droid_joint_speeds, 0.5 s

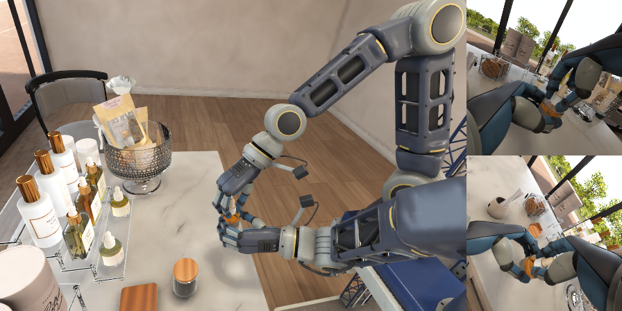R joints 58 19 54 123 10 13 -39, 652 -160 136, 0 0 -100, 94 34 0, 14, tips 13 26 104, 20 52 105, 5 53 105, -8 36 47. L joints 4 44 40 136 4 -72 54, 652 -155 112, 40 -89 -23, -91 -41 0, 34, tips 13 -14 105, 17 -60 106, 3 -61 106, -11 -58 101. Torso joints 542. Camera 790 211 539, -26 -79 -55, -96 23 13

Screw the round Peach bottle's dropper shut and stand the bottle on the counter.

[-1.07, -0.24, -1.08, 0.09, -0.40, -0.17, 1.11, 1.00, -0.003, -0.015, 0.006, 0.001, 0.007, 0.002, 0.001, 0.007, 0.002, 0.000, 0.000, 0.000, 0.00, 0.00, 0.00, 0.00, 0.00, 0.00, 0.00, 0.77, 0.000, 0.000, 0.000, 0.000, 0.000, 0.000, 0.000, 0.000, 0.000, 0.000, 0.000, 0.000, 0.000]
